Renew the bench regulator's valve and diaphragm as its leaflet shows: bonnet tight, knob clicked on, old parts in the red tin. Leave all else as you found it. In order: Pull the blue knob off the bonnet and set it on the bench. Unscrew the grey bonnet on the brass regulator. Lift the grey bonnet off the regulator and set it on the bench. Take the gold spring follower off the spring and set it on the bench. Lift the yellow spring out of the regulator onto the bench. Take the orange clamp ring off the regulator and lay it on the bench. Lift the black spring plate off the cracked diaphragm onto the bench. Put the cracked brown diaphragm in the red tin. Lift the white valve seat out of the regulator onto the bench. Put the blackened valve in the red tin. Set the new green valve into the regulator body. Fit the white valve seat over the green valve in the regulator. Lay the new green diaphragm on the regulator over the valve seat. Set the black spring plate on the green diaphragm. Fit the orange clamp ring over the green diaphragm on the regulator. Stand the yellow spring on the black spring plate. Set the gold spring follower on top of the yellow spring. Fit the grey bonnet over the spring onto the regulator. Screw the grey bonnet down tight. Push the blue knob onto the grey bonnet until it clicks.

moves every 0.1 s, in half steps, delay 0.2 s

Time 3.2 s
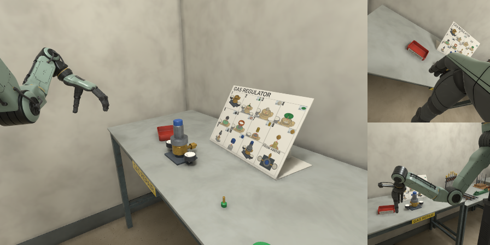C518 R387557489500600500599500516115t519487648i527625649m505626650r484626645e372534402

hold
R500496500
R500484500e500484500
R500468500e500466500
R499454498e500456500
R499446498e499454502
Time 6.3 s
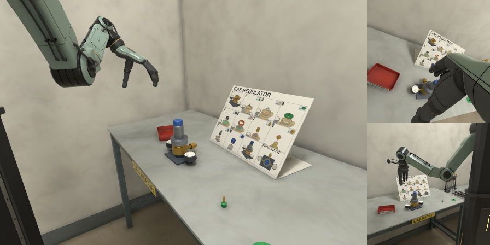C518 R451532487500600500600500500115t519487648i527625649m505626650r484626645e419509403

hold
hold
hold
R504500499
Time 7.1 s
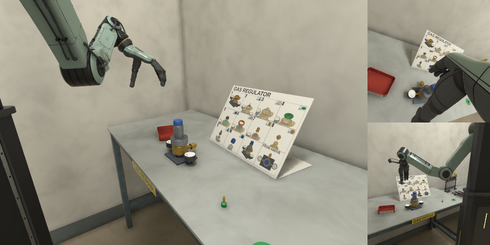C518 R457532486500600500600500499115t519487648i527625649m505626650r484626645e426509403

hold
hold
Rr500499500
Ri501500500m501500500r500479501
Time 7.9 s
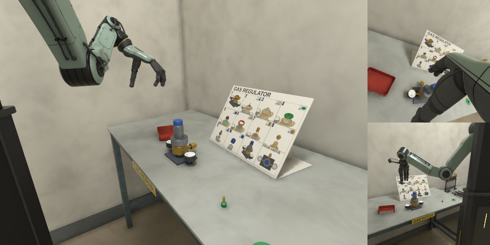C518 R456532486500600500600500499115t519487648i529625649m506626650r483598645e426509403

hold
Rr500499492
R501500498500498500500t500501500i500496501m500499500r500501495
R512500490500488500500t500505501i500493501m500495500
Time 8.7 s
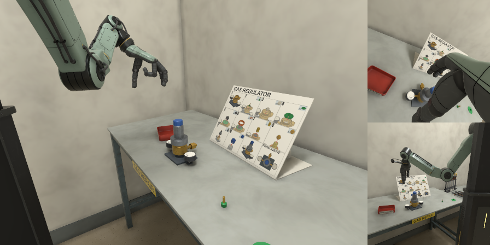C518 R460532483500600500599500511105t520494649i530615650m508619650r486549580e428511399

R545508462502456499500t500510500i500490500m500489500
R545508462502456499500t500511500i500490500m500490500
R545512462500456500500t500511500i500490500m500490500
R547516461500456500500t500511500i500495500m500490500
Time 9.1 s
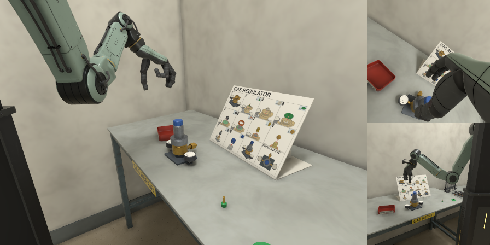C518 R470533475500600500590500543078t520506649i531602650m508605650r486549580e433518385

R547520461500456500500t500503500i500496500m500495500
R547528461500456500500t500502500m500496500
R545540462502458499500t500501500
R540556465502462499500t501515498i499493499m500492498r500500498
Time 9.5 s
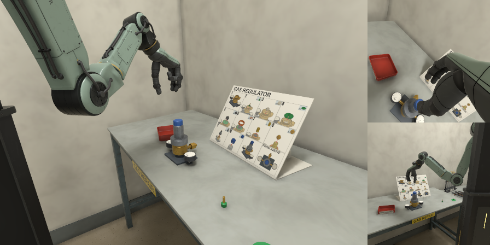C518 R480537466500600500570500571059t520516649i531594650m508595650r486549580e436522373

R533568471500468500500t500501500i500499500m500499500r500499500
R520560484500482500500t500499500i500501500r500500501
R508542493500494500500t499494501m500504501
R501520498499498498500
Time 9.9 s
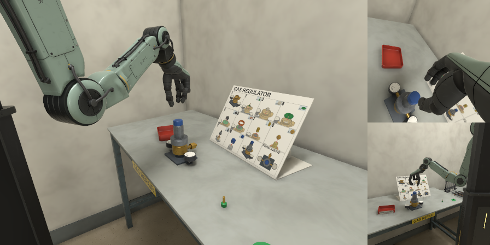C518 R488550459499600500549500587049t520523648i530591650m508591649r486548579e437524363

R498506499
hold
R500500500
R501504502
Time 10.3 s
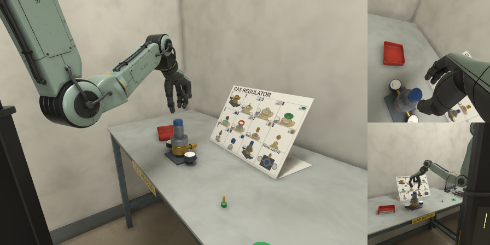C518 R489554459500600500547500588056t519519649i531593650m508594650r486549580e437525361

R499528504
R497556505
R497562503
R498550501
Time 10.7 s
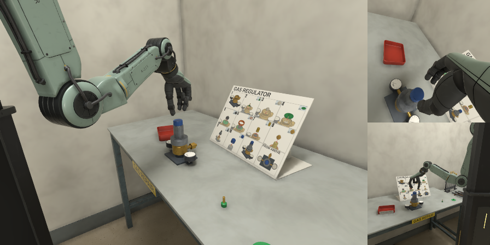C518 R489558460500600500547500588056t519519649i531593650m508594650r486549580e436525360

R500534500
R500522500
R500512500
hold
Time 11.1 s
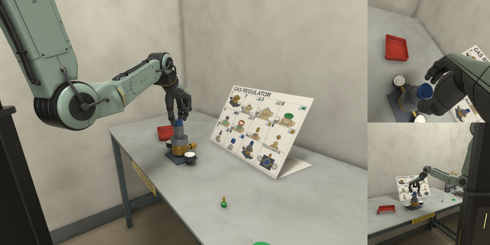C518 R488568460500600500547500588056t519519649i531593650m508594650r486549580e435525358

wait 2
Rt500505500i500497500m500497500
Rt500508500i500494500m500493500
Rt500511500i500491500m500490500
Rt500511500i500489500m500490500
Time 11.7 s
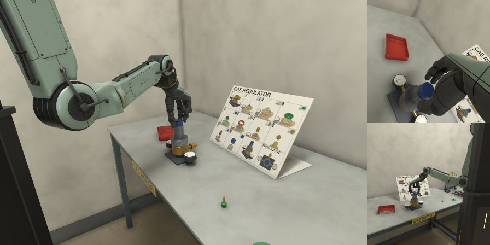C518 R488569460500600500547500588054t519520649i531592650m508593650r486549580e435525358

Rt500502500i500499500m500499500
Rt501511497i499498499m500497498r500500498
Rt502525492i499492497m500492496r500500496
Rt504535487i498485495m499486494
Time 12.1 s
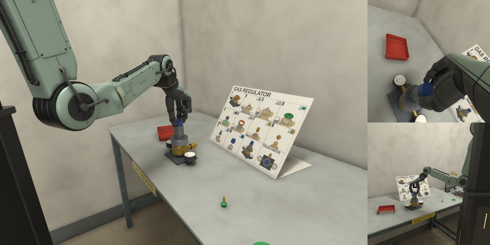C518 R488569460500600500547500588035t519528649i531582650m508583650r486549580e435525358

Rt503533488i499486496r500500496
Rt503535488i498483496m499484495r500500497
R503492503t503534488r500500497
R503482503r500501497
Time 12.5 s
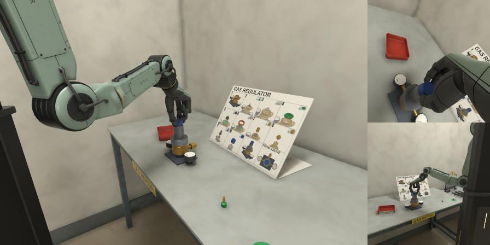C518 R488569459500600499547500588031t520532648i530582649m508582648r486549576e435525358

R503472503t503535487r500501497
R502464501
R502468501r500501497
R500476500
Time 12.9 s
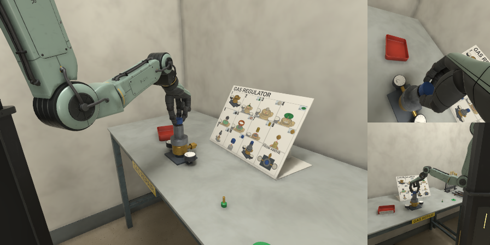C518 R488567460500600500547500588031t520531648i530581649m507581649r486550572e435525358

R500484500
R500490500r500501498
hold
hold
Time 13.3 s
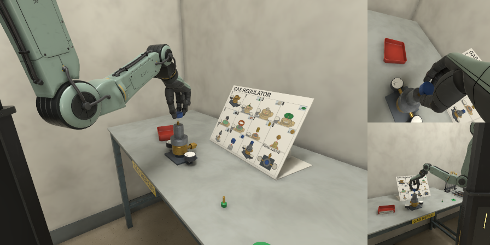C518 R489561460500600500547500588031t520532648i530581650m507581649r486551569e436525359

hold
R484502509t502532489i498485496m500486495
R466502520t502526492i499488497m501489496
R444506535t501522494i499489497m501490497
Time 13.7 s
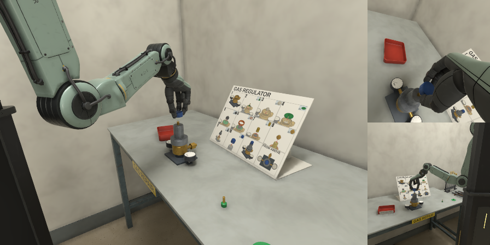C518 R489560460500600500547500588031t520532648i530581650m507581649r486551567e436525360

R425512549t501520495i499491498m500491497
R418522555t501518495i498492498m500492497
R420530553t502517496
R424544547t502516496i499493498m500493497
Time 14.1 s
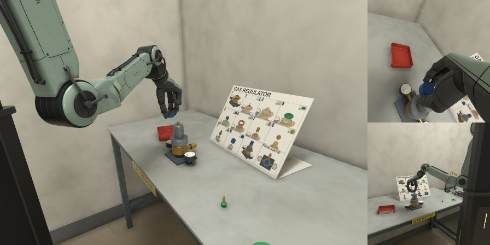C518 R477562467500600500547500588032t519531648i531581650m508582649r486551567e434525362

R431556543t502515496m500493498
R442570538502498501500
R453580531t502514497i499493498
R464592521
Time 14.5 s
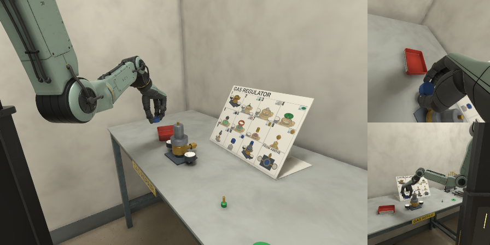C518 R460572478501600499547501588032t519531648i531582650m508582649r486551567e432524366

R475596516t502513497m500493498
R486594510
R495586504
R500562500
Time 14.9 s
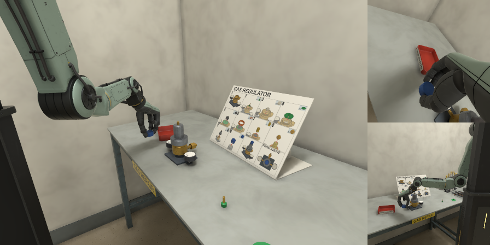C518 R452591484500600499547500589032t519531648i531582649m508582649r486551567e430523370

R501538498
R501522498
R502512499
R502506499
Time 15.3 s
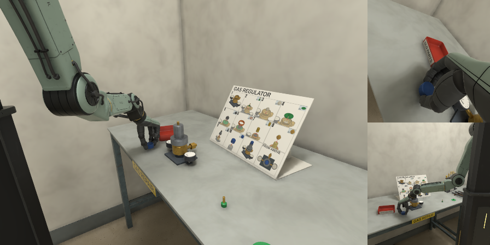C518 R451605484500600500547500589032t520531648i531582649m509582649r486551567e431522374

hold
hold
Rt501507499i499497500m500497499
Rt500499500i500499500m500499500
Ri500501500m500501500
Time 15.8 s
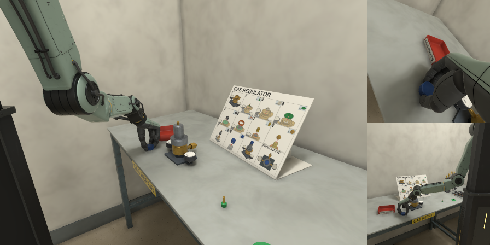C518 R451607484500600500547500589032t520531648i531582649m509582649r486551567e431522374

Rt500499500
Ri500501500m500501500
R499498498t500499500i500501500m500501500
R499476498t500494500i500505500m500505500r500500501
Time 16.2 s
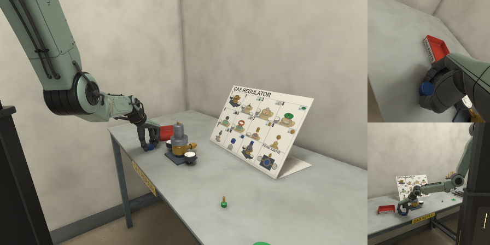C518 R451607484500600500547500589035t520529648i531583650m508584649r486551567e431522374

R502448499t500489500i500509500m500510500r500498506
R503422497500504500500t500488500i500512500m500511500r500497508
R507408494500510500500t500489500i500512500m500511500r500497508
R516402491498520501500t500490500i500511500m500510500r500499506
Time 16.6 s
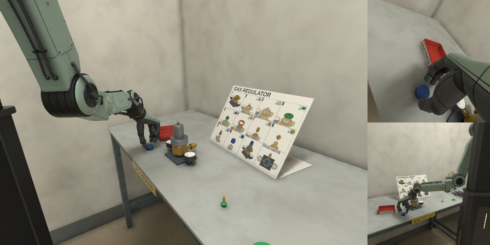C518 R451599484500600500547500588051t520521649i531591650m509591650r486550571e431523372

R525402484498530501500t500490500i500511500m500510500r500500504
R537408477498546501500t500489500i500511500m500511500
R547420469498558501500i500506500
R551436466498564499500r500500501
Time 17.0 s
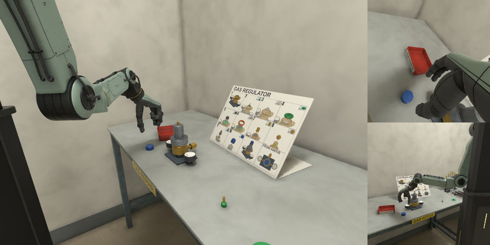C518 R454580482500600501559500581074t519510649i531604650m509603650r486548578e430524369

R553452466498566499500
R554466465498566499500
R554474465498566499500
R554482465498566499500
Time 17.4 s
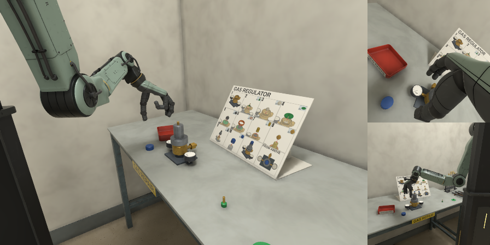C518 R466565474499600501592500540089t519502649i531610650m509610650r486548580e430523372

R554486465498568499500
R554492463498568499500
R554496465498566499500
R549510469498560501500
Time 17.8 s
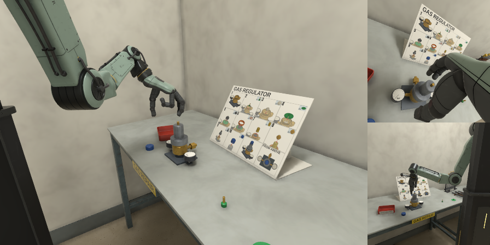C518 R478561466500600501600500491089t519502649i531610650m509610650r486548580e433520380

R542526473498554501500
R525546484498552499500
R507558496499554498500
R500562500499554498500
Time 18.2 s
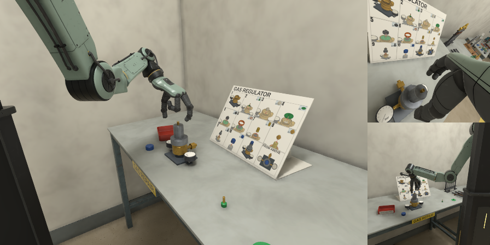C518 R488565460499600500586501449089t519502649i531610650m509610650r486548580e438517387

R500560500500550500500
R500554500500546500500
R500546500500540500500
R500542500501536502500
